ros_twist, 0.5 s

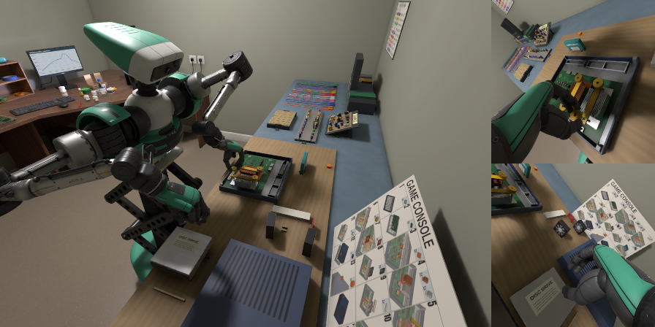R 398 -324 163, 0 0 -100, 91 42 0, 32, tips 15 23 125, 23 71 126, 6 70 126, -10 40 66, -22 39 60. L 381 25 99, 0 0 -100, -58 -82 0, 16, tips 15 -30 124, 24 -60 126, 6 -63 125, -10 -42 56, -22 -42 51. Base. Camera 698 -702 644, -29 78 -55, 94 34 -1

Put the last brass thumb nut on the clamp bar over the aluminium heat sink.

right_twist: {linear: {x: 0.000, y: 0.000, z: 0.000}, angular: {x: 0.00, y: 0.00, z: 0.00}}
right_gripper: {position: 0.032}
right_thumb: {thumb_x: 0.000, thumb_y: 0.000, thumb_z: 0.000}
right_index: {index_x: 0.000, index_y: 0.000, index_z: 0.000}
right_middle: {middle_x: 0.000, middle_y: 0.000, middle_z: 0.000}
right_ring: {ring_x: 0.000, ring_y: 0.000, ring_z: 0.000}
right_little: {little_x: 0.000, little_y: 0.000, little_z: 0.000}
left_twist: {linear: {x: 0.000, y: -0.002, z: -0.005}, angular: {x: 0.00, y: 0.00, z: 0.00}}
left_gripper: {position: 0.001}
left_thumb: {thumb_x: 0.000, thumb_y: 0.000, thumb_z: 0.000}
left_index: {index_x: 0.000, index_y: 0.000, index_z: 0.000}
left_middle: {middle_x: 0.000, middle_y: 0.000, middle_z: 0.000}
left_ring: {ring_x: 0.000, ring_y: 0.000, ring_z: 0.000}
left_little: {little_x: 0.000, little_y: 0.000, little_z: 0.000}
cmd_vel: {linear: {x: 0.000, y: 0.000}, angular: {z: 0.000}}
